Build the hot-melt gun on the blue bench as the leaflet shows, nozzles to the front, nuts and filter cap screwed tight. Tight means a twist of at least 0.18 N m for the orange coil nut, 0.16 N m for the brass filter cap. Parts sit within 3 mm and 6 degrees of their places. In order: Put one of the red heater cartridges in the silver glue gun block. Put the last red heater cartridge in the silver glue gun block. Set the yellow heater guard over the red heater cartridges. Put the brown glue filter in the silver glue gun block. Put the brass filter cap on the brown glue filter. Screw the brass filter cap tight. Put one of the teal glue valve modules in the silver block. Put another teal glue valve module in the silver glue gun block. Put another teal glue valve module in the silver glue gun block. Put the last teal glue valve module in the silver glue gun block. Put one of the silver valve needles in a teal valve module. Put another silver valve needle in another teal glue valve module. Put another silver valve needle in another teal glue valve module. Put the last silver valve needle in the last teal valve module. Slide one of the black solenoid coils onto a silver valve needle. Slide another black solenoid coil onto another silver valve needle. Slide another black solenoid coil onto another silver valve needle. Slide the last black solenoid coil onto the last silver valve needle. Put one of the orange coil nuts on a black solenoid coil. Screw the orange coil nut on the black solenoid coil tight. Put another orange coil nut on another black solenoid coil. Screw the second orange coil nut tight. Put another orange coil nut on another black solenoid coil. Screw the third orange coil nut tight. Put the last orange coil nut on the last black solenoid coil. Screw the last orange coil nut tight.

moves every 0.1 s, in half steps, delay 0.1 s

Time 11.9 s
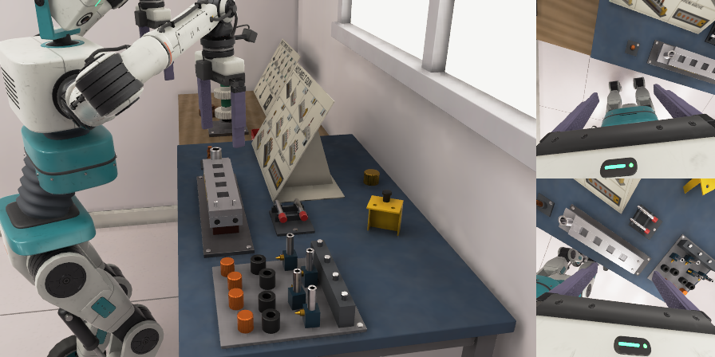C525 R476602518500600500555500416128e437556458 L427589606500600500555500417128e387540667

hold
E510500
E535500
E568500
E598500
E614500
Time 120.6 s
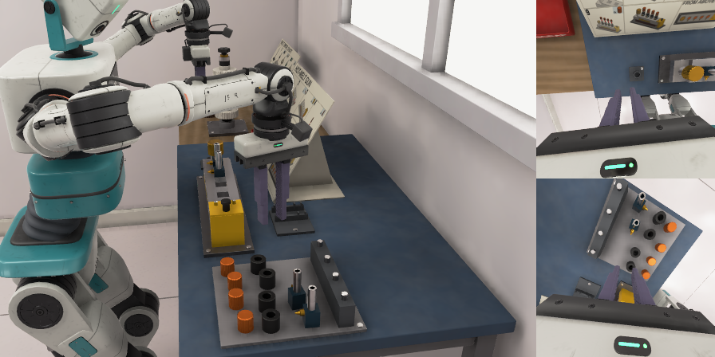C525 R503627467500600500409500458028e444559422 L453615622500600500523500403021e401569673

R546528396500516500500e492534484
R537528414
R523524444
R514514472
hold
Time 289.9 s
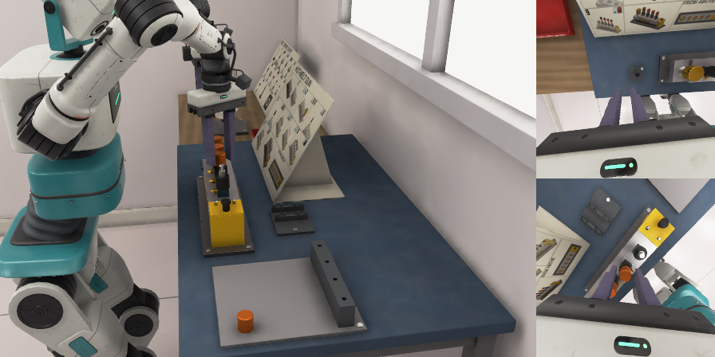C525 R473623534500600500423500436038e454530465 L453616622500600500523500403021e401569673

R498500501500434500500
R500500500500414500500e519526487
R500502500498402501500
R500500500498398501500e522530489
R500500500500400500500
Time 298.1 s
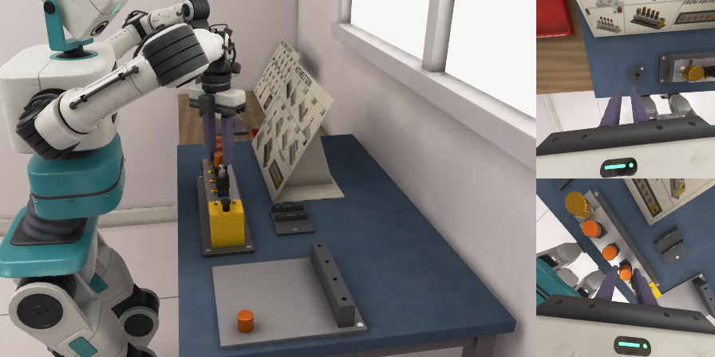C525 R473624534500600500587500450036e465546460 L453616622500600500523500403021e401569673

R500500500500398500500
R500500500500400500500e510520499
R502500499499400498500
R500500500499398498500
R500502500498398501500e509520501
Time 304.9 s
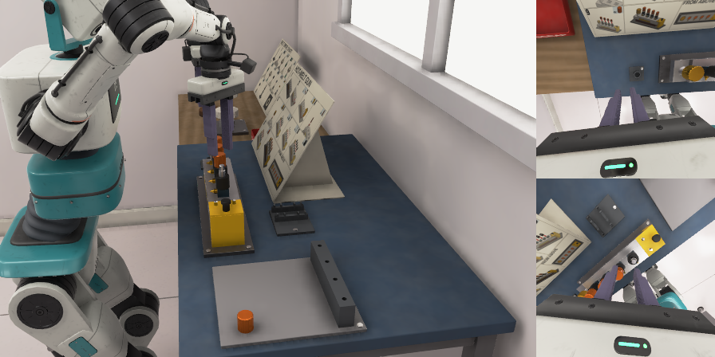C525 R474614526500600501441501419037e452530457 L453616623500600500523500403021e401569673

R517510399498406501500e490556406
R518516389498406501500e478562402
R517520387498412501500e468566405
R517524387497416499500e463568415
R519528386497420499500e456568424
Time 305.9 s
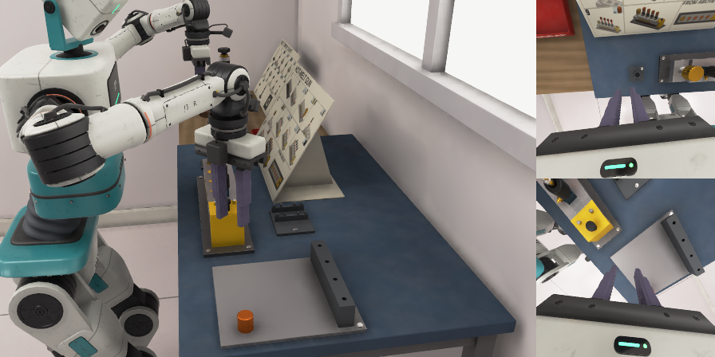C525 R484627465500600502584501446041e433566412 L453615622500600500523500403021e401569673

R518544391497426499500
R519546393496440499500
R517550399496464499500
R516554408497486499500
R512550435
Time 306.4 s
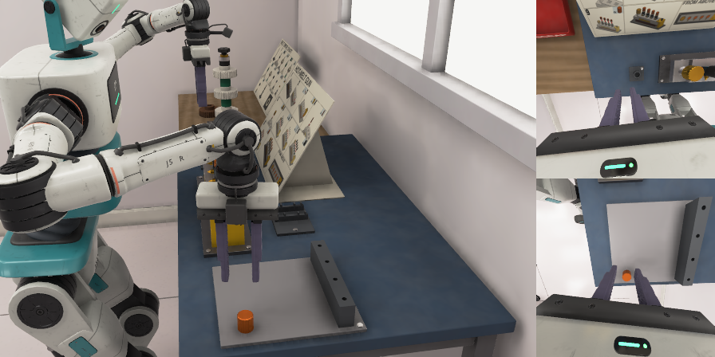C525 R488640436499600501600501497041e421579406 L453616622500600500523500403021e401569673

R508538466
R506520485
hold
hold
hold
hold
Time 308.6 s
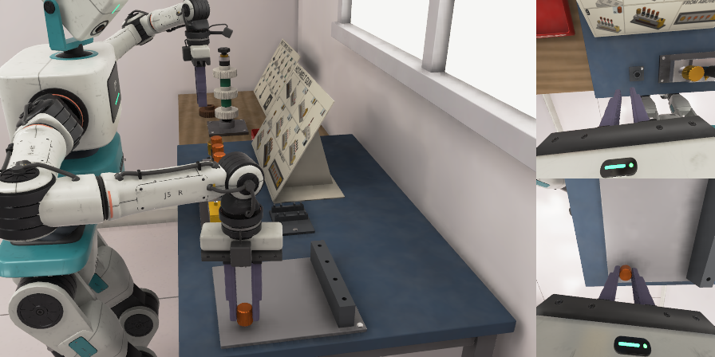C525 R489652431500600500600500499027e419582405 L453616622500600500523500403021e401569673

R491464556500446500500
R489454573501422502500
R485448587501412502500
R482446599500412500500
R482448603500416500500
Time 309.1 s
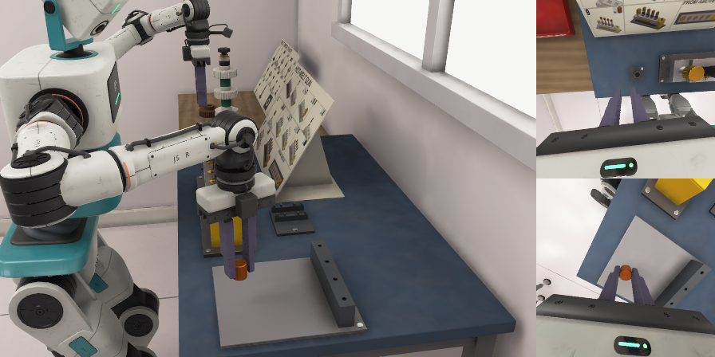C525 R486640451500600499580500559027e424578407 L453616622500600500523500403021e401569673

R482448605501418502500
R482450605501420502500
R483452607503424501500e556448542
R483454607503422501500e557444551
R483454607501420502500e557446557
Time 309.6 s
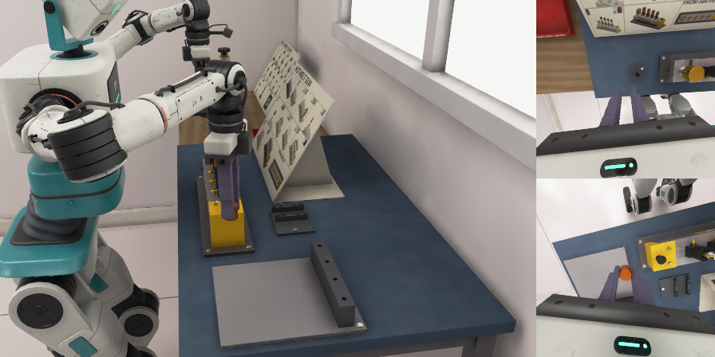C525 R481625480500600499515501599027e439566416 L453616622500600500523500403021e401569673

R483456609501416502500e558452567
R485458606503414501500e555462570
R485466594503422501500e545470565
R488476578502434499500e536476558
R490484571502462499500e531480555
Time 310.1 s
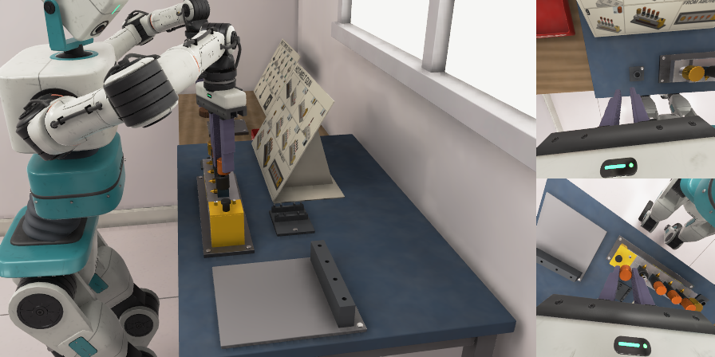C525 R477615508500600499441501581027e455553435 L453616622500600500523500403021e401569673

R490492566e526482553
R492508545e516492537
R496518520502500499500
R499514504
hold
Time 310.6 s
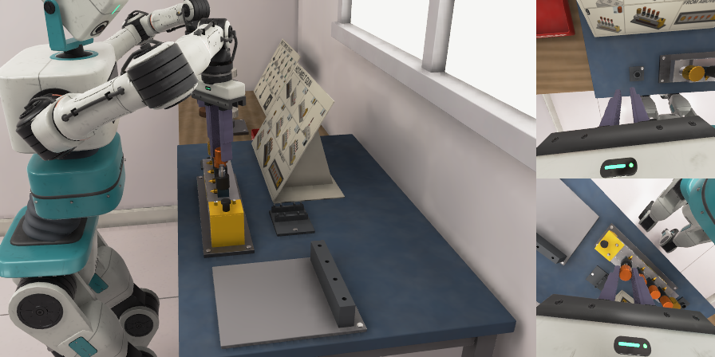C525 R475615520500600500432500574027e461550446 L453616622500600500523500403021e401569673

hold
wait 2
R500504500
R498508501
R498512501
R500514500
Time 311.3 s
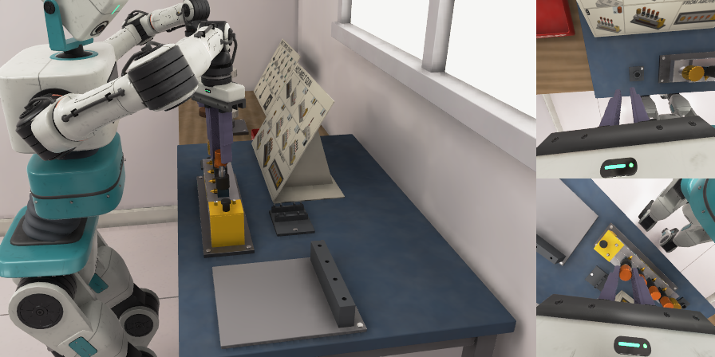C525 R474616520500600500432500574027e461551446 L453616622500600500523500403021e401569673

R500520500
R500526500
R500520500
R499512498
hold
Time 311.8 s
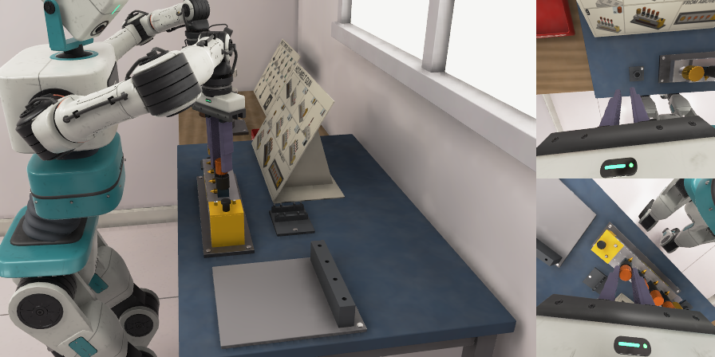C525 R475622520500600500432500574027e462553446 L453616622500600500523500403021e401569673

R500502500
hold
hold
R500502500500530500500e497490503
R500502500500562500500
R500502500500584500500e493482504
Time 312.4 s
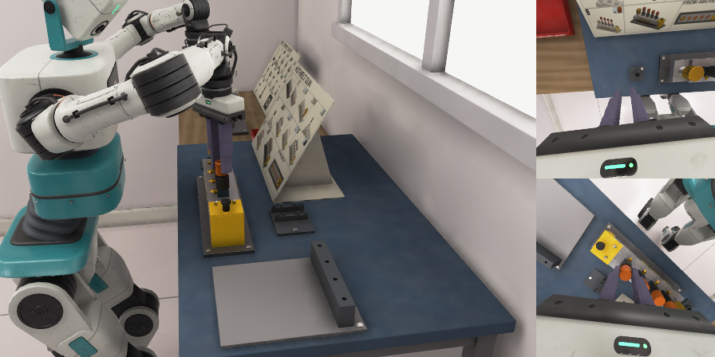C525 R474622520500600500440500580027e462552446 L453615622500600500523500403021e401569673

R500502500500596500500
R500502500500600500500e491478505
R500502500500600500500
R498502501500602500500e490476508
R500502500500602500500
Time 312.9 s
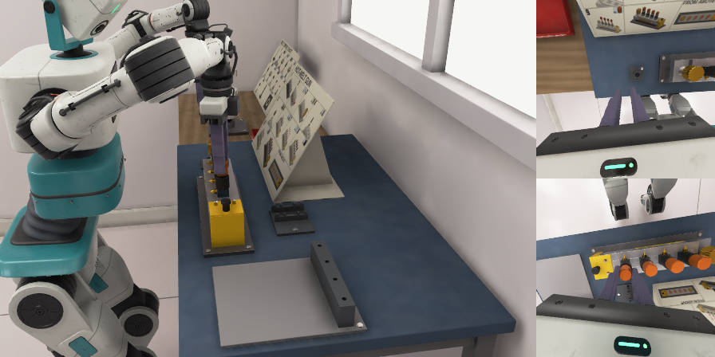C525 R475622520500600500524500597027e460547447 L453615622500600500523500403021e401569673

R500502500501600502500e488476508
R500502500501600502500
R498502501500602500500e487476511
R500502500500602500500
R500502500500600500500e485474511
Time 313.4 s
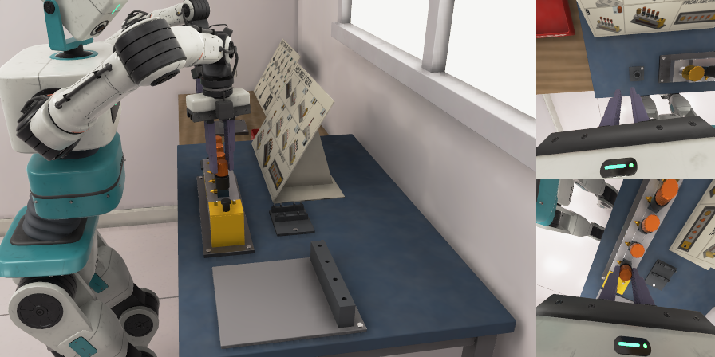C525 R475622520500600500594500534027e456540449 L453616622500600500523500403021e401569673

R500502500500600500500
R500502500500602500500e484472514
R500502500500602500500
R500502500500602500500e492486507
R500502500500600500500
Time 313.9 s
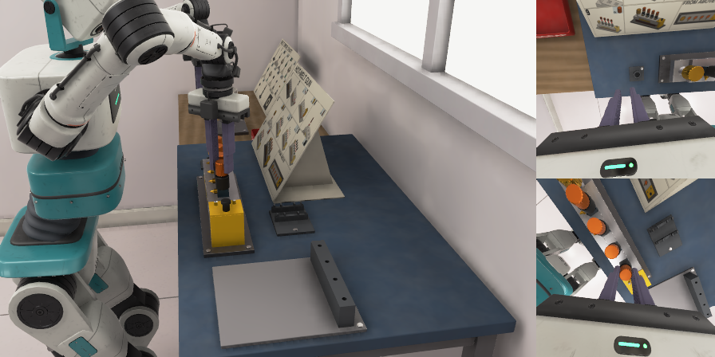C525 R475623520500600500581500441027e452533452 L453615622500600500523500403021e401569673

R502502499500600500500e498496501
R500502500500602500500e505506496
R500502500502602499500
R500502500500600500500e498498501
R500502500500600500500e502504499
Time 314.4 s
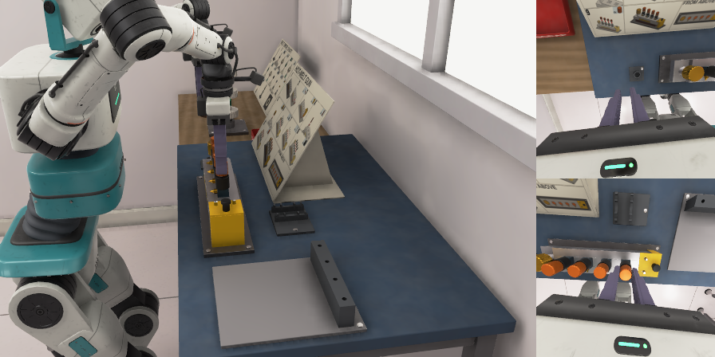C525 R475623520500600500496500400027e451532453 L453616622500600500523500403021e401569673

R501502497500600500500e503506497
R499502498500588500500
R499502498499570498500e503504497
R500502500499542498500
hold
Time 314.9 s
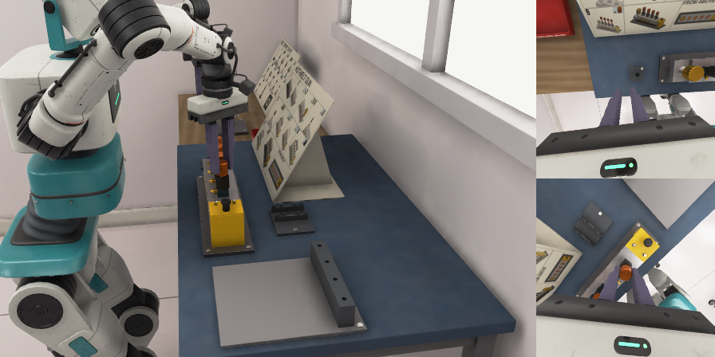C525 R475623520500600500422500438027e451532452 L453615623500600500523500403021e401569673

hold
hold
R502502499500498500514
R502502499500498500509
hold
R500502500
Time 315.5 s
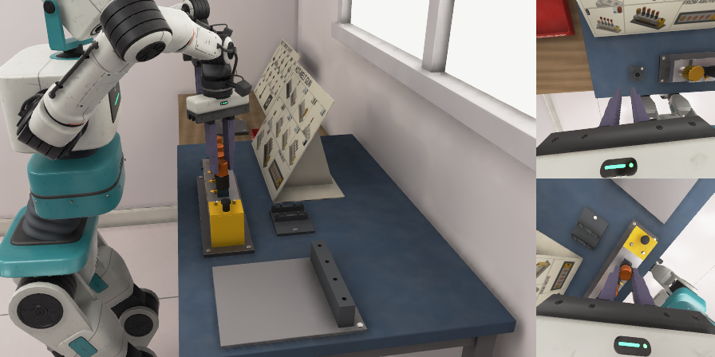C525 R475623520500600500418500443037e452533452 L453616622500600500523500403021e401569673

R500500500500484500500
R500498500500454500500
R501500502500428500500
R500500500500410500500
R500500500500402500500e514524491
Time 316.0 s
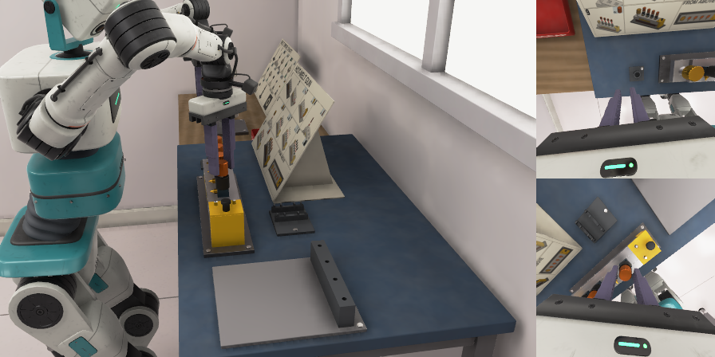C525 R475623520500600500440500420036e454536450 L453616622500600500523500403021e401569673

R500500500500400500500
R500500500499400498500
R500500500500400500500e513522496
R500500500498398501500
R500500500498398501500
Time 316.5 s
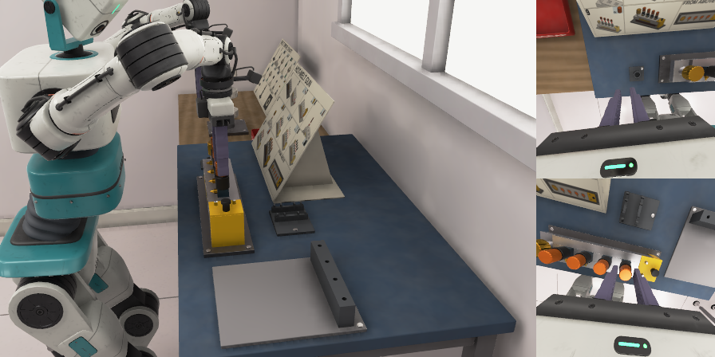C525 R475623520500600501532501405036e458543448 L453615622500600500523500403021e401569673

R501500502500400500500e511522496
R500500500500400500500
R500500500500398500500e508518497
R500502500500398500500
R500500500499400498500
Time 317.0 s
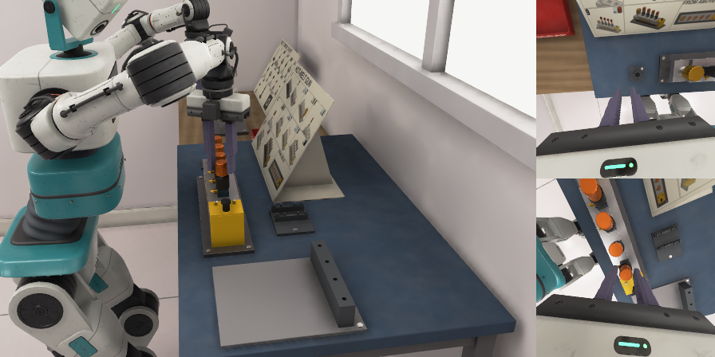C525 R475623520500600500596501474036e461549447 L453616622500600500523500403021e401569673

R500500500499400498500e508518499
R500500500498398501500
R500500500498398501500e508516499
R500500500500400500500
R500500500500400500500
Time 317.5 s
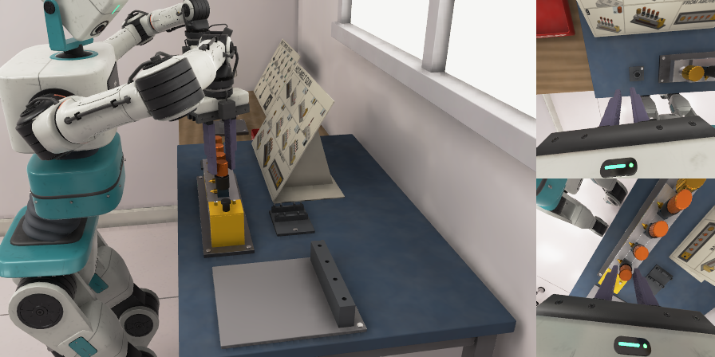C525 R475623520500600500576500565036e463555446 L453615622500600500523500403021e401569673

R500500500500400500500e506516498
R500500500500398500500
R500500500500398500500e504514501
R500502500500400500500
R500500500500406500500
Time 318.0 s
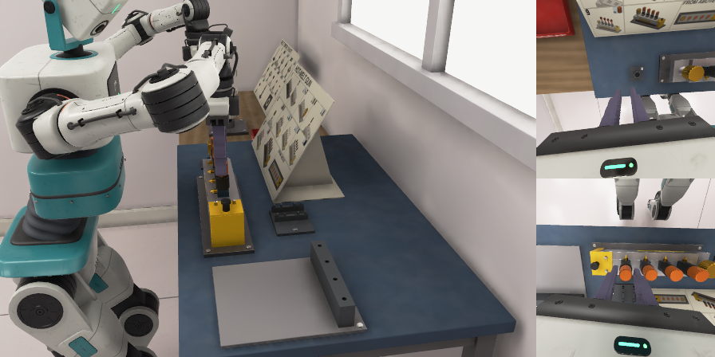C525 R475623520500600500488500599036e465560446 L453616622500600500523500403021e401569673

R500500500500418500500e504510501
R500500500500444500500
R500500500500476500500
R500500500500494500500
hold
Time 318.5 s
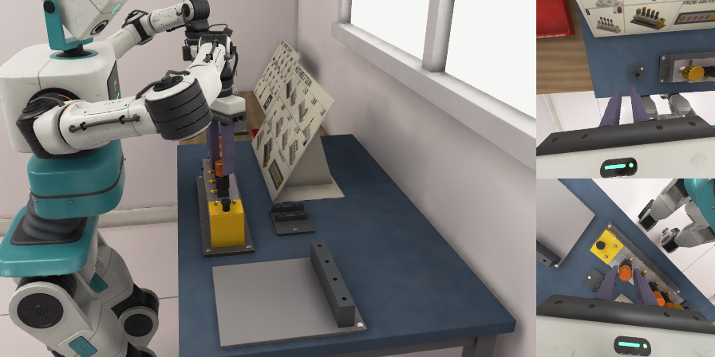C525 R474623520500600500432500574036e466563446 L453616622500600500523500403021e401569673

R500500500500500500464
hold
hold
hold
hold
hold
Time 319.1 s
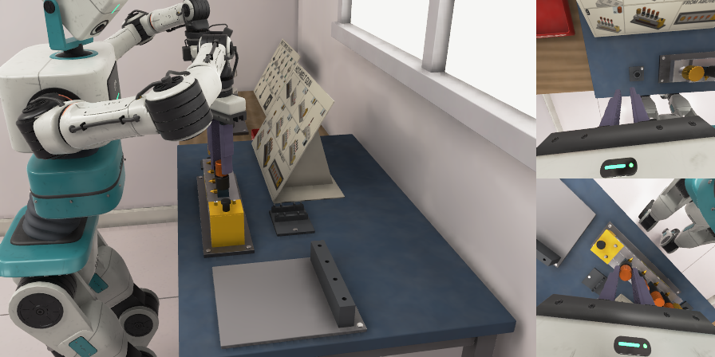C525 R475623520500600500432500573027e466563446 L453616622500600500523500403021e401569673

R500500500500518500500
R500500500500546500500
R500500500500572500500e496488499
R500500500500590500500
R500500500500598500500e494482500
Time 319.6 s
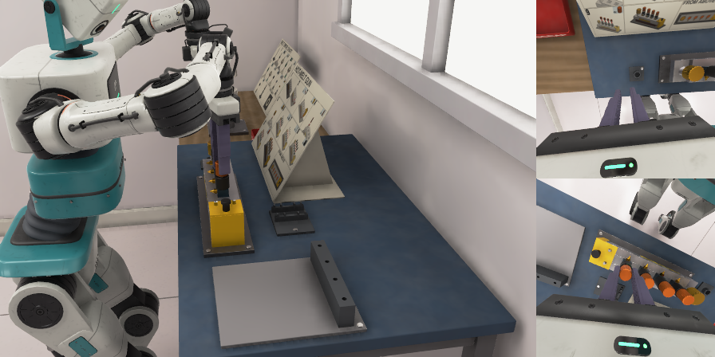C525 R475623520500600500467500595027e466561446 L453616622500600500523500403021e401569673

R500500500500600500500
R500500500500600500500
R500500500500602500500e492480501
R500500500500602500500
R500500500500600500500
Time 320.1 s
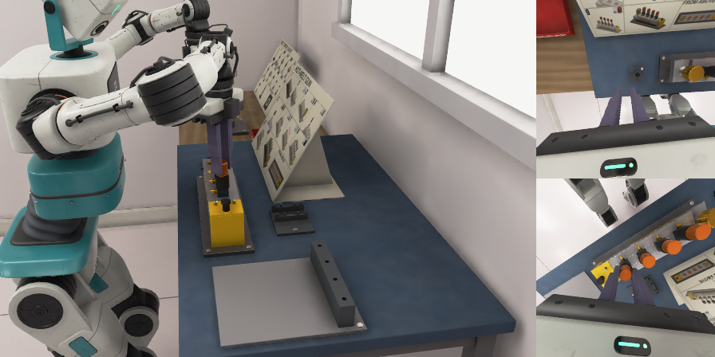C525 R475623520500600500560500580027e464557446 L453616622500600500523500403021e401569673

R500500500500600500500e492480501
R500500500500602500500
R500500500500602500500e490478501
R500500500500602500500
R500500500499600498500
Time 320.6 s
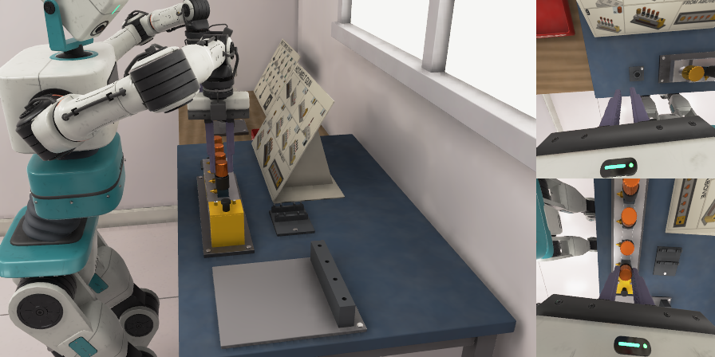C525 R475623520499600500600501495027e462551446 L453616622500600500523500403021e401569673

R500502500499600498500e491478503
R500502500502602499500
R502502499502602499500e489476504
R502502499500600500500
R500502500500600500500
